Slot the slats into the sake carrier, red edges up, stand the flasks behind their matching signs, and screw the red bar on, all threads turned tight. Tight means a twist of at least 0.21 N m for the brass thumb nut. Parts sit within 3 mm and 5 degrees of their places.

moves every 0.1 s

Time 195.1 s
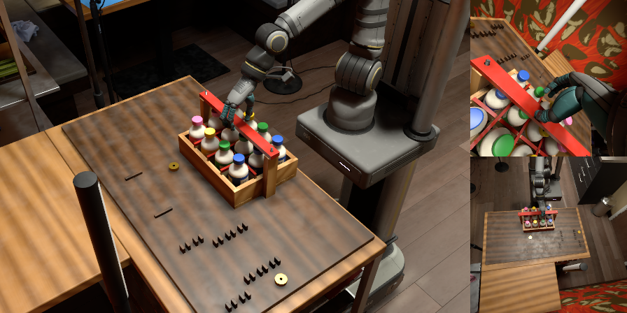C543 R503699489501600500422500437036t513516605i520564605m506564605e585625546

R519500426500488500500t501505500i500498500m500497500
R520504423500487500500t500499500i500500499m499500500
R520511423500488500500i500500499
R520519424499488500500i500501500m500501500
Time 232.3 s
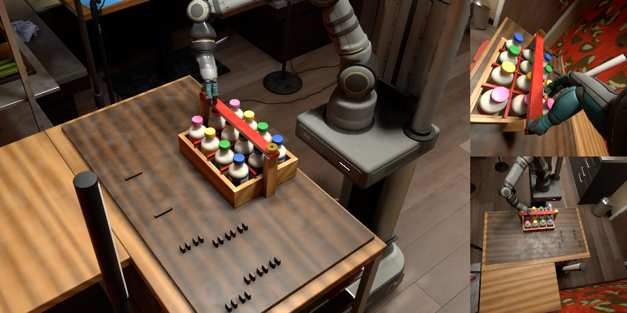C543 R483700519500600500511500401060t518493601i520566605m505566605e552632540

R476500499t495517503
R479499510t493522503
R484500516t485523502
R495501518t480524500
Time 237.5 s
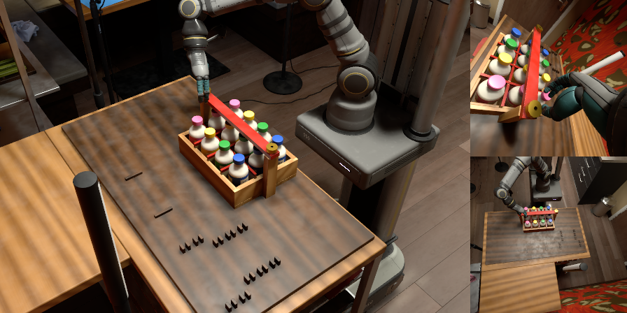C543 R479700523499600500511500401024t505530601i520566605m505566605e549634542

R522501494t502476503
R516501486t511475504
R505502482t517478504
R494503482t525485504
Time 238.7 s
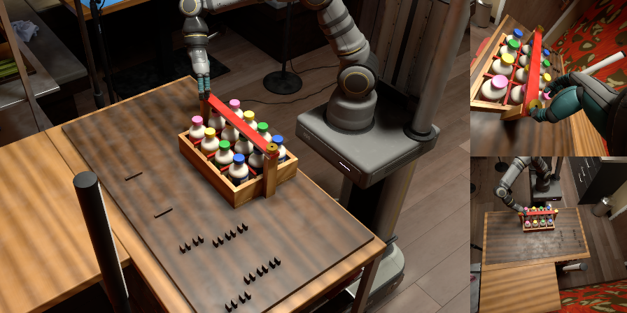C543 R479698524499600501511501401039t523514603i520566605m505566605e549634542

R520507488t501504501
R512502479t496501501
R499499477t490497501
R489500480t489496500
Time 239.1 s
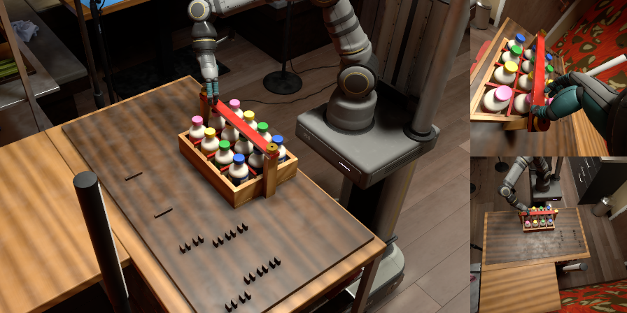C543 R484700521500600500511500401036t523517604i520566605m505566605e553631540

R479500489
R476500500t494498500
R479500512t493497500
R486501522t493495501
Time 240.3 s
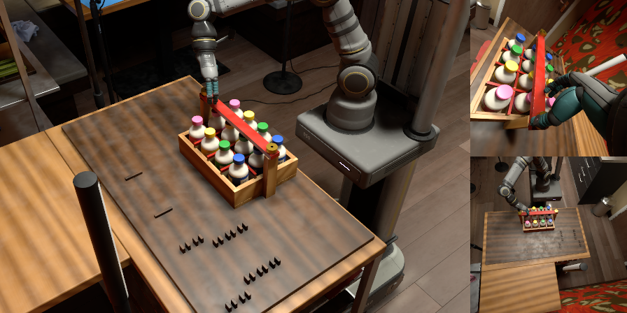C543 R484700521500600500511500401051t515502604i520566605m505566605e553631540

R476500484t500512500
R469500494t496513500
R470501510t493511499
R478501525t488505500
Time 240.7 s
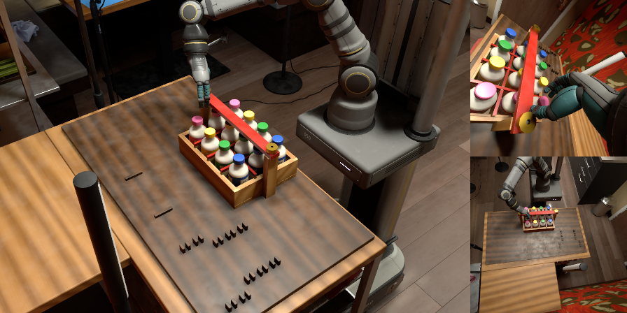C543 R477700517500600500511500401035t521518604i520566605m505566605e547635540

R498501533t490500500
R515500531t492496500
R519500521t496495500
Rt500494500
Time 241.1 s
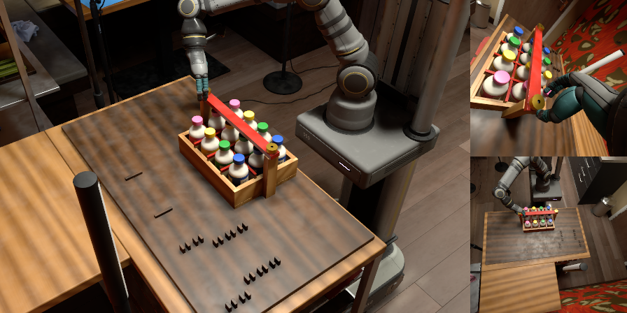C543 R478700526500600500511500401037t510516604i520566605m505566605e547635543

hold
Rt502498501
hold
hold
R500500501500502499500t501506500i500495500m500495500
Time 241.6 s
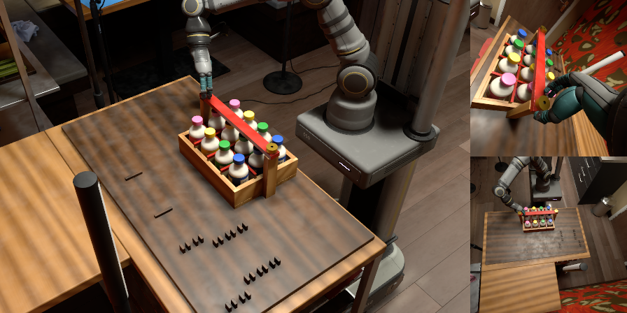C543 R480700527500600500511500401040t512513605i520566605m505566605e549634543

R500500502500504499500
Ri500495500m500495500
R500500501500504500500t500505500i500495500m500495500
Rt500505500i500495500m500495500
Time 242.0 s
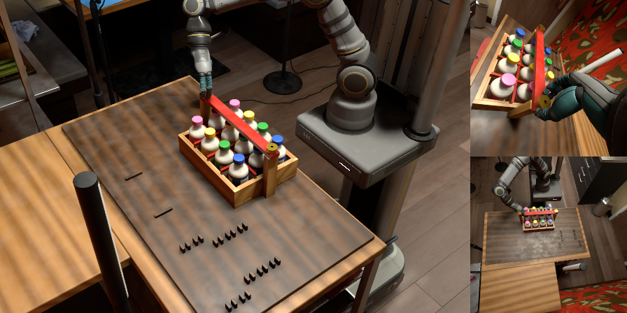C543 R480700528500600500508500400029t513519605i520560605m505560605e549634543

Ri500495500m500495500
Ri500495500m500495500
R500500500500502500500t500501500i500499500m501500500
R500500500500507500500t501513496i499494498m500495498
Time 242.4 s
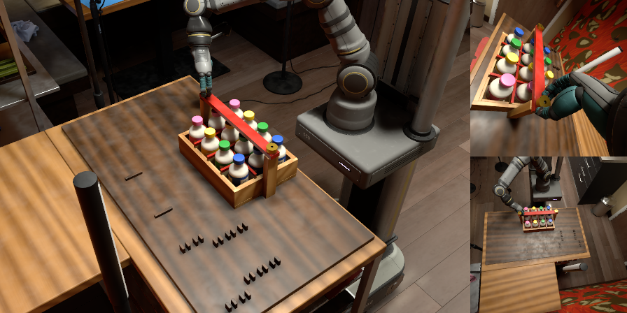C543 R480700528500600500506500400023t513520605i520556606m505556606e550633543

R500500500500514500500t502526491i498489496m500489495
R500500500500520500500t504533485i498484494m499485493
R500499499500523500500m499485493
R499499499500524500500i498484494m499484493
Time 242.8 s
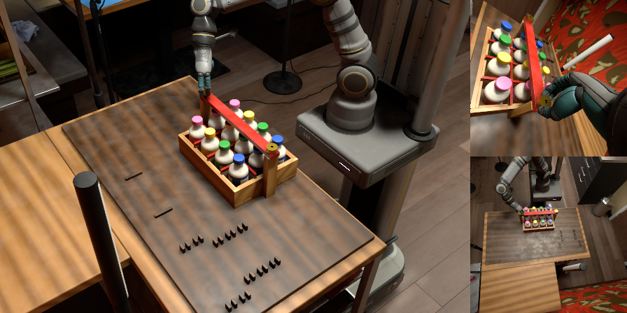C543 R480701528500600500486500401018t510524604i520554605m505555605e553631542

R499499499500524500500
R499499499500525500500t509531486
R499499499500524500500
R499499499500520500500
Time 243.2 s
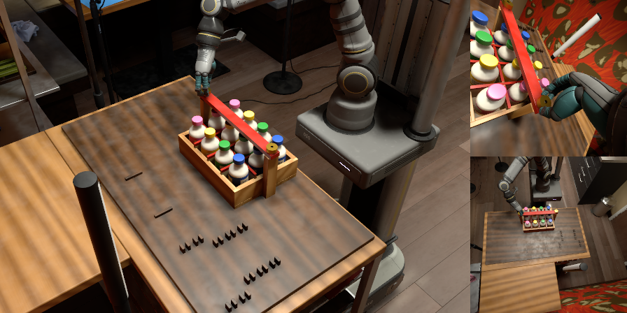C543 R480701528500600500462500407018t507524604i521553605m506555605e559629540

R499499499500515500500t512531486
R499499500500512500500
R499499500501510500500t513532486
R499499500501509500500
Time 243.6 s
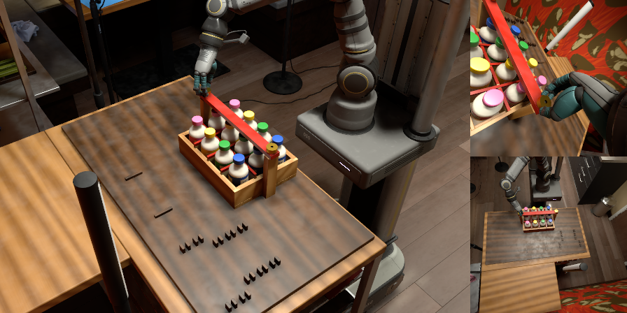C543 R480701528500600500451500413018t507524604i521553605m506556605e562628539

R499499500500509500500t514532485
R499499500500509500500
R499499500500509500500
R499499499500509500500t515532484i496485494m498483492
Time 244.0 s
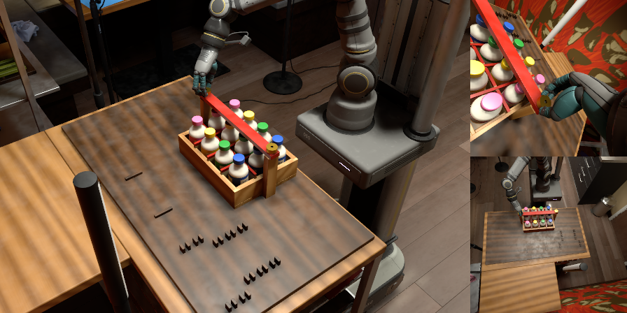C543 R480701528500600500444500417018t508524604i521553605m506556605e564627538

R499499499500509500500
R499499500500509500500
R499499500500509500500t516533484m500484493
R499499500500509500500
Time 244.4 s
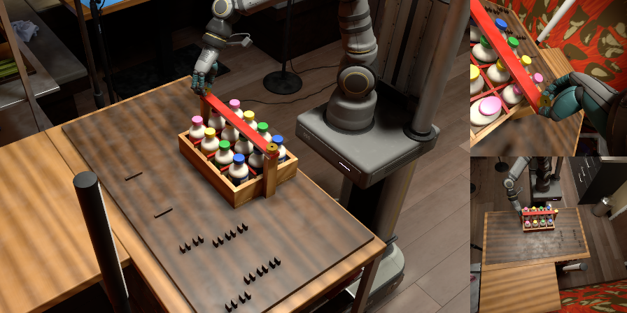C543 R480701528500600500437500422018t509523604i519554605m505555605e566626538

R499499499500509500500
R500500500500500500500
hold
R500500500500496500500
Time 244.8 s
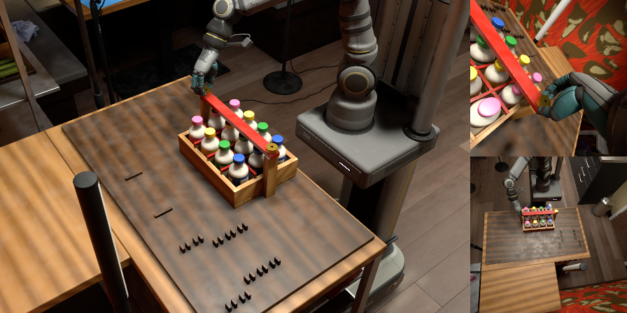C543 R480701528500600500436500423019t510523604i519554605m506555605e566626538

hold
hold
R500499499t512529487i498486495m499486494
Rt506513497i499494499m499494498
Rt500499500i500501500m500501500
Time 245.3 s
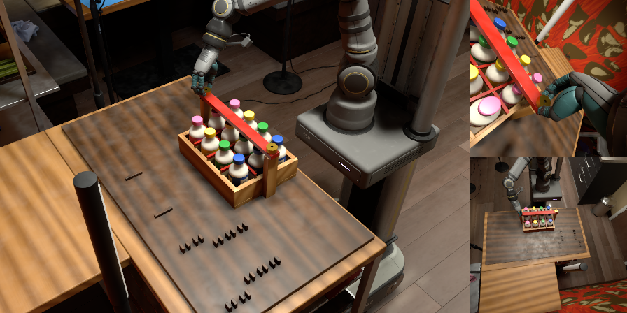C543 R480701528500600500437500422019t510523604i520555605m506555605e566626538

Rt500499500i500501500
R500499500t501499500i500502500m500501500
Rt501499500i500502500m500502500
Rt502496500i500504500m500504500
Rt503490500i500510500m500510500
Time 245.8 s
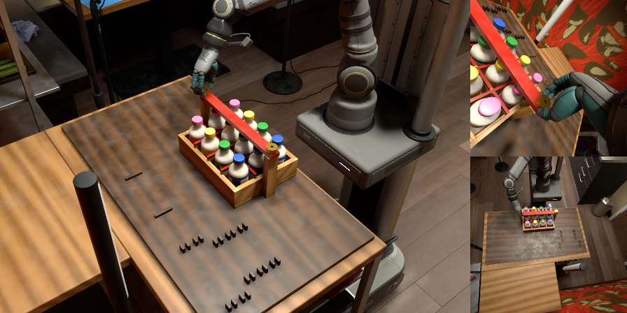C543 R480700528500600500437500423026t510520604i520558605m506558605e566626538

Rt502492500i500508500m500507500
Rt502496500i500504500
R499498500
R499489500m499500500
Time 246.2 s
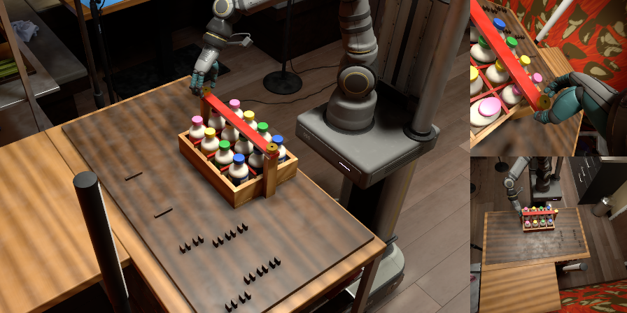C543 R480700528500600500437500423040t512513604i520565605m506565605e566626538

R501477500
R510465501
R521457502t500498500i500503500m500503500
R535451504t500492500i500509500m500508500
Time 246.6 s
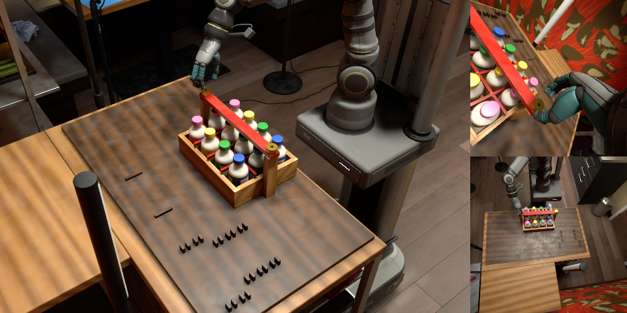C543 R481694528500600500437500423040t513513604i520565605m505565605e571625537

R543449505t500490500i500510500m500510500
R542454506
R535463505t500496500
R522476503
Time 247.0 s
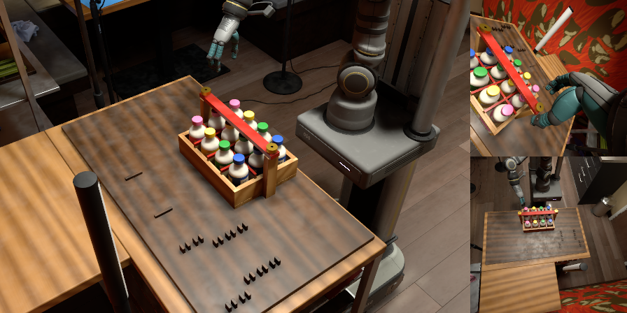C543 R494678530499600500437499423060t512503604i520575605m505575605e584624533

hold
R504495500
hold
hold
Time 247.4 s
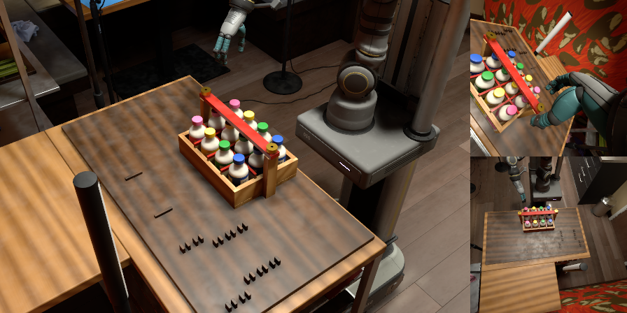C543 R497675530500600500437500423060t512503604i520575605m505576605e587624533

hold
R499500500
hold
hold
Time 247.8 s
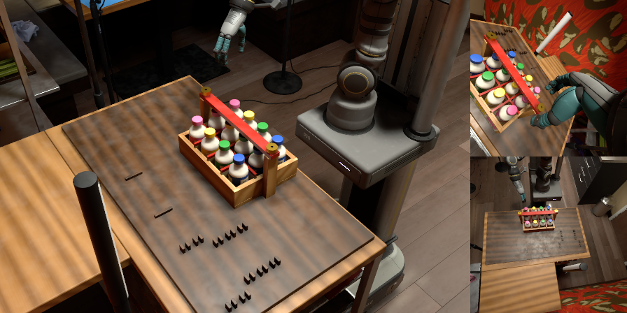C543 R497675530500600500437500423060t512503604i520575605m505576605e587624533

R498500500
hold
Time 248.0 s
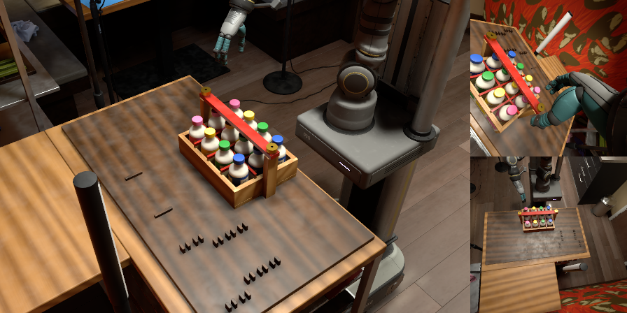C543 R497675530500600500437500423060t512503604i520575605m505576605e587624533

hold
hold
hold
hold
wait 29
done
